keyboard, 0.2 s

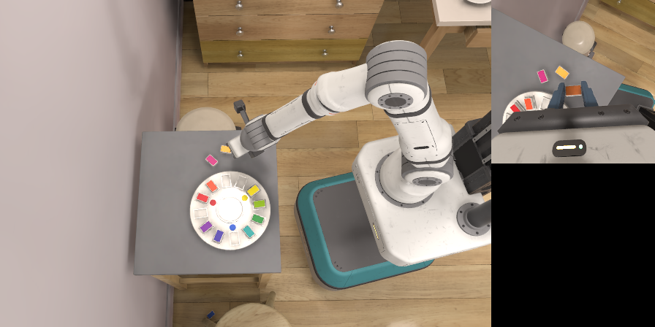R -16 1203 471, -24 94 23, 83 8 55, 31. Base. Camera 2072, 0 95 33, 100 0 0

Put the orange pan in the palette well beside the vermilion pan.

> a7 s10 q8 j2 x5
